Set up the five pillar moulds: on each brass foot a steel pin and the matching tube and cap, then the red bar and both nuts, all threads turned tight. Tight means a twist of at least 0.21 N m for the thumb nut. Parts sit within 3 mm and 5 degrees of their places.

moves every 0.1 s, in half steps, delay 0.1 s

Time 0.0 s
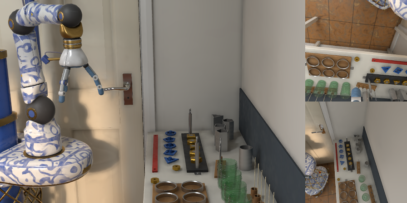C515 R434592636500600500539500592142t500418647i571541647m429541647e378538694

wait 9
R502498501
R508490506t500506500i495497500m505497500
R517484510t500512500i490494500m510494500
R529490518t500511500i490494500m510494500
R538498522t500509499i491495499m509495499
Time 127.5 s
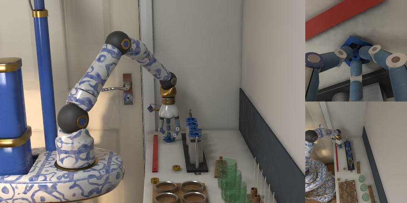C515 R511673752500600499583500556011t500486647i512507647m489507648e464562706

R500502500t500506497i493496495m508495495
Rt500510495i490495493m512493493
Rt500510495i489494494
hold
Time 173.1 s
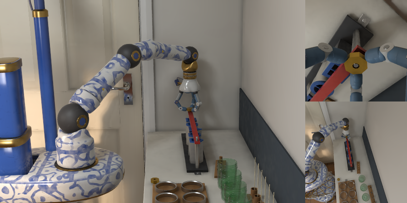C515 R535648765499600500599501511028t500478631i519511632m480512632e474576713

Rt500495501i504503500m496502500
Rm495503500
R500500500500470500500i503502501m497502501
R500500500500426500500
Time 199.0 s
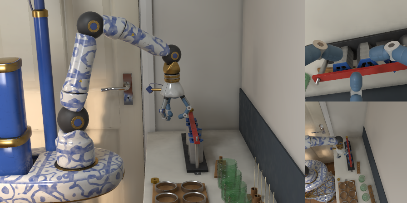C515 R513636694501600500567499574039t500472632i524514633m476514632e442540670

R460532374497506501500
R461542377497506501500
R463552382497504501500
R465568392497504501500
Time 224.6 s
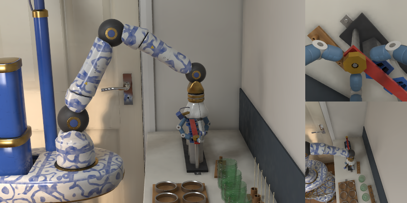C515 R535648670501600500463500593040t500472632i525514632m476514632e462547668

R500500500499386502500t500510500i492495500m508495500
R500500500498404499500t500501500i499499500m501499500
R500500500498448499500t500502498i495497497m505497497
Rt500506496i492495494m508495494
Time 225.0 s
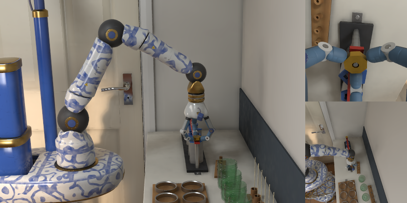C515 R535648670501600500407501536029t500477633i520511632m481511632e463547664

R500500500t500510494i487493491m513493491
Ri489494494
Rt500511495i488493493m512493493
R498498499500504500500
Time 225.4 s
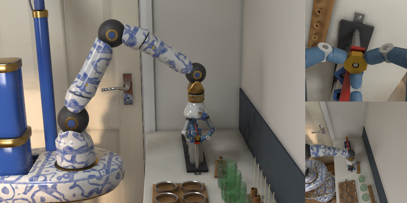C515 R535648670501600500405501530025t500478631i518510630m483509630e463547664

R498498499502540501500
R498500499503586499500
R499500502501610498500
R499500502500614500500
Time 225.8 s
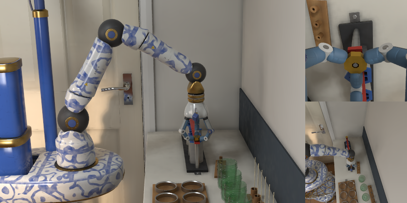C515 R535648670501600501426500568025t500479632i518509630m483510631e462547665

R500500500502614501500e500500524
R498500499502614501500
R497500501500614500500
R497500501500614500500
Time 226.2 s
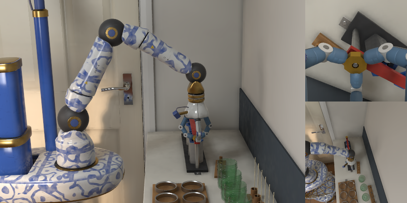C515 R535648670501600501505499600025t500479632i518509630m483510631e463547669

R497500501500614500500
R497500501500614500500i488495493m512491492
R497500501500616500500
R497500501503616499500
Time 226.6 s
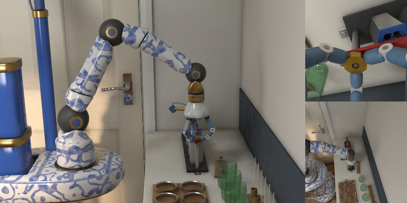C515 R535648670501600500580500560025t500479632i518510631m483511631e462548673

R497500501503614499500e497504525
R497500501502614501500
R497500501500614500500
R497500501500616500500
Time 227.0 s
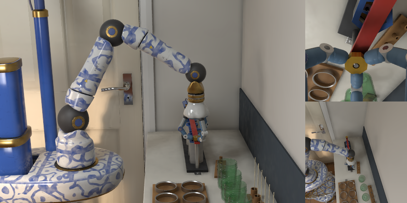C515 R535648670501600500597499476025t500480632i518510631m483511631e462549678

R497500501502614501500
R497500501502614501500
R497500501500614500500
R497500503500614500500i487494492m512490491e501512536
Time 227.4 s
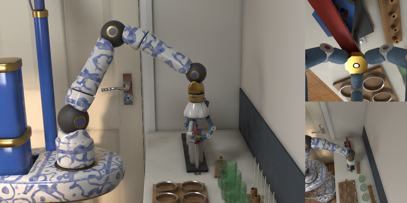C515 R535648670500600500544500410025t500480632i518510631m483511631e463550683

R497500503503616499500
R497500503503614499500
R497500503500614500500
R497500503500614500500e505522542
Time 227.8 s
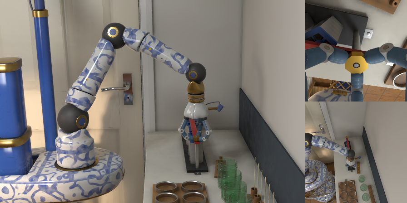C515 R535648670501600500458500409025t500480632i518510631m484511631e463553690

R497500503502614501500
R497500503502612501500t500508496i488496493m510491493
R498500504500578500500t500503498i494498497m504496497
R498500504500536500500t500500499i500501500m500501500
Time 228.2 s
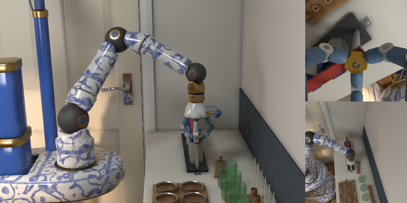C515 R535648669500600500405500470025t500479632i518510631m484511631e464558699

Rt500499499i501501500m499501500
Rt500499500i501501500m498501500
Rt500498500i501502500m498501500
Rt500496500i503503500m496502500
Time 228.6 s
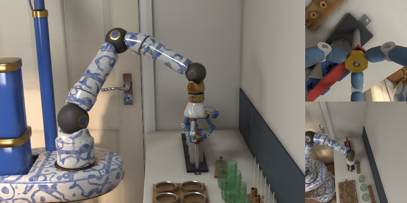C515 R535648670500600500402501479029t500477632i521511632m482512631e464559700

Rt500494500i504504500m495502500
R500500500500486500500t500496500m495501501
R501500498500442500500t500499500i501501501
R499500497498402499500
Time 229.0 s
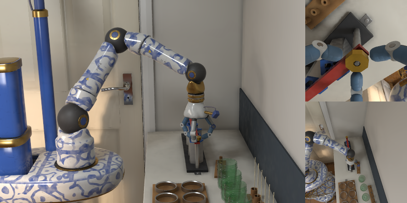C515 R535649670500600500405500468040t500472632i525514632m477514632e464558700

R498500499498388499500
R500500500500386500500
R501500498500384500500e497486468
R500498500498384499500
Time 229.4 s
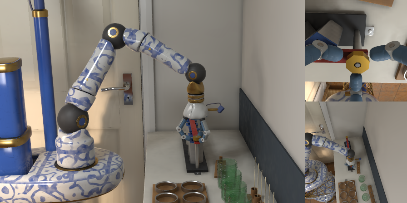C515 R535649670501600500462500407039t500472632i524514633m477514632e463553692

R500498500498386499500
R501500498499386502500
R501500498499384502500
R500498500500384500500
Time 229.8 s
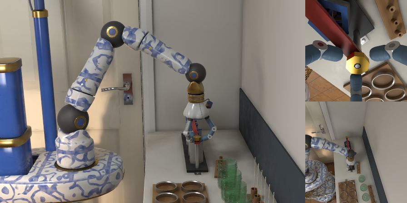C515 R535649670500600500548499412039t500472632i524514633m477514632e463551685

R498498499500386500500
R500500500498386499500
R500500500498384499500
R500500500499386502500
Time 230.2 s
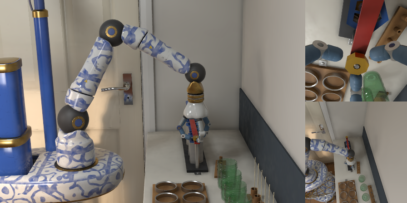C515 R535649670501600500598499482039t500472632i524514633m477514632e462549678

R500500500499386502500e502498486
R500500500500386500500
R498500499500386500500
R500500500498384499500
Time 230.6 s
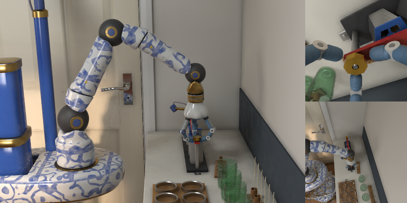C515 R535649670501600500576499564039t500472632i524514633m477514632e462548674

R500500500498386499500
R500498500497386501500
R501498498499384502500
R500500500500384500500
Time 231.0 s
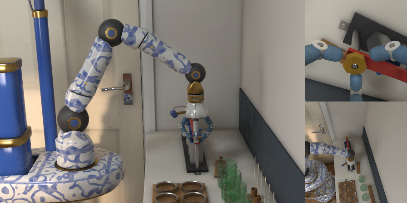C515 R535649670501600500499500600039t500472632i524514633m477514632e462547669

R500500500500384500500
R500500500498386499500t500505500i497498500m503498500e502500490
R500500500498386499500t500506500i492495500m508496500
R498500499500398500500i491495500m506497500
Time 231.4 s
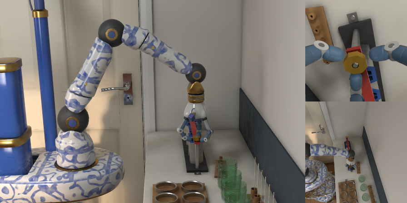C515 R535649670501600500422501562035t500475632i523513633m478513632e463547666

R499500497500444500500t500499500i495497500m504498500
R499500502500484500500i499500499m501499499
Rt500504498i495496496m507496496
Rt500507496i490494493m510495494
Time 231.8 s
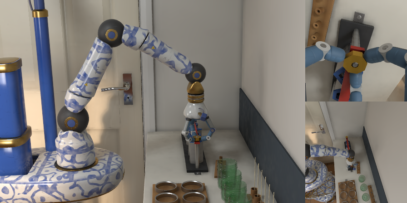C515 R535649670501600500405501530028t500475632i518510633m482510632e463547664

R501500498500516500500t500505497i493496495m507497496
R501498498500558500500t500505498i492496495m507496496
R500498500500598500500t500506497i490495494m509495494
R500498500500612500500t500507496i489494493m511494493
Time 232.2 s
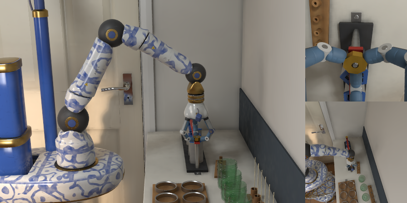C515 R535649670501600500418500557025t500477632i517510632m483509632e463547665

R498498499500614500500t500508496i487494492m512494492
R498498499503614499500t500509495i486493491m514493491
R498498499503616499500e496500523
R498498499502616501500
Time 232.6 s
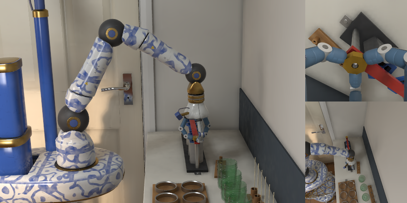C515 R535649670501600500492500600024t500478631i516510632m483509632e462547668

R498498499500614500500i487492491
R496498498500614500500
R496496500502614501500
R496496500502614501500
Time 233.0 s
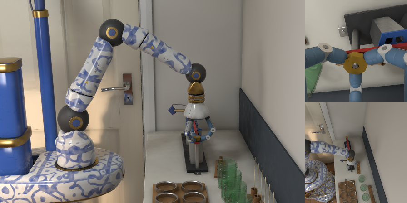C515 R535649670501600500572500570024t500478631i516510632m483509632e463548673

R496498500500614500500
R495498502501616498500
R495496502501616498500e497504527
R497496503502614501500
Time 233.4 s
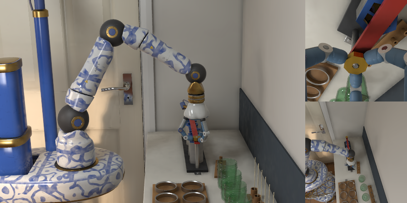C515 R535649669501600500599499489024t500479631i517510632m483510632e462549676

R497498503502614501500
R497498503501614498500t500507496i486491490m515493490
R497496503501614498500
R498496504502616501500e500510533
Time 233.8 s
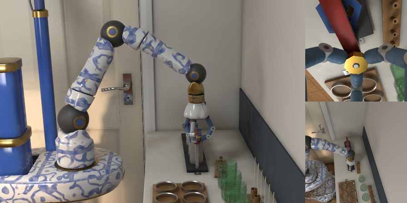C515 R535649669501600500555499417024t500479631i518510632m484511632e463550682

R498498504502616501500
R498498504500614500500i483494489m512490491
R497496503500614500500i482498489m510487490
R498498504500614500500m509486490
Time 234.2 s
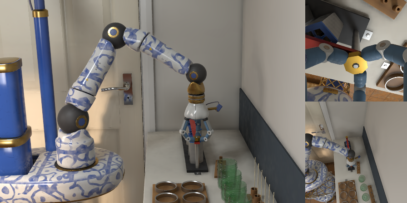C515 R535649669500600500471500404024t500480631i519505632m487514631e463553689

R498498504501616498500i481500489m509485490e503520543
R498496505501616498500i481501489
R499500502500474500500t500504498i488499493m507492494
R500500500t500501499i496501499m501497499
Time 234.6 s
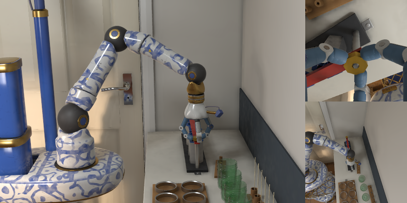C515 R535649669501600500415501447024t500480631i520504632m487515631e464557697

Rt500499500i501500500m501501500
Rt500499500i503500500m502502500
Rt500498500i502500500m500502500
Rt500498500i502500500m499502500
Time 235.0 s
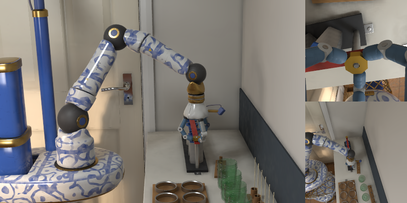C515 R535649669501600500433501425028t500478631i521506632m485515632e464555694

R499500502500480500500t500494501i505504500m494503500
R497498501498442499500t500495501i504506500m492501500
R497498501498416499500t500497501i502506500m493499500
R499498502499410502500i500504500m496498500
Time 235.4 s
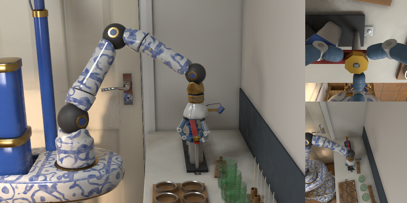C515 R535649670501600500458500409038t500472632i525511632m479516632e463554692

R500498500499410502500i493499500m504494500
R501498498500410500500t500506500i490496500m509493500
R500498500500430500500i495498500
R500500500500468500500t500506500i500500499m504498500
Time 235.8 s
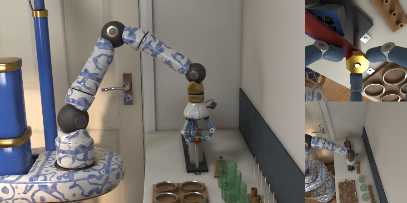C515 R535649670501600500524500403029t500475632i519511633m482511632e463551686

Rm499501500
Rt500499500i501500499
Rt500501498i493496496m507496496
R500500500500506500500t500506496i487492493m513493492
R500498500500518500500t500510494i484490490m517491489
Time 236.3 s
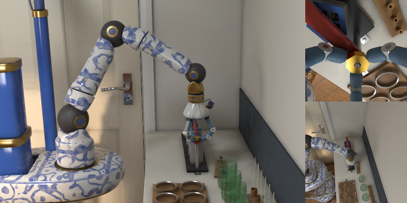C515 R535649670501600500531500405028t500478632i520512632m482510632e463550684

R499498502500526500500t500507496i486493492m514492491
R499498502500528500500t500508495i484493490m514492490
R502498501500522500500m514491490
Ri483495490m513490490
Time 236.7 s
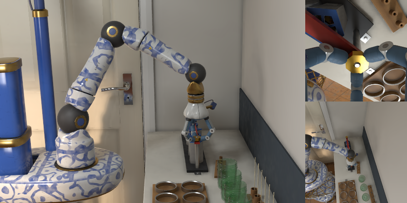C515 R534649670500600500515500401024t500480631i520508632m485510632e463551686

Ri483496491m513489490
R499498502
hold
R499498502500508500500
R499498502500518500500
